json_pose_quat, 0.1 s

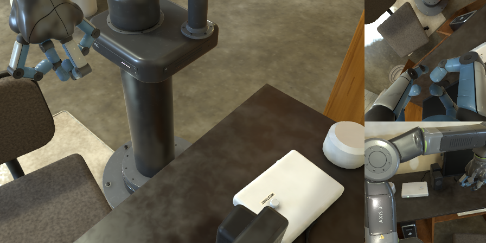R 396 279 1027, 0 0 -100, 0 100 0, 8, tips 0 0 147, 23 0 108, 0 23 108, -23 0 108. Camera 599 750 1423, -48 -47 -73, -70 72 -1
{"arm": {"position": [0.396, 0.279, 1.027], "rotation": [0.000, 0.002, -1.000, 0.000], "gripper": 0.008, "thumb": [0.000, 0.000, 0.147], "index": [0.023, 0.000, 0.108], "middle": [0.000, 0.023, 0.108], "ring": [-0.023, 0.000, 0.108]}}

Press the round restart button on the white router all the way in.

{"arm": {"position": [0.374, 0.314, 1.014], "rotation": [0.000, 0.036, -0.999, -0.001], "thumb": [0.000, 0.000, 0.146]}}
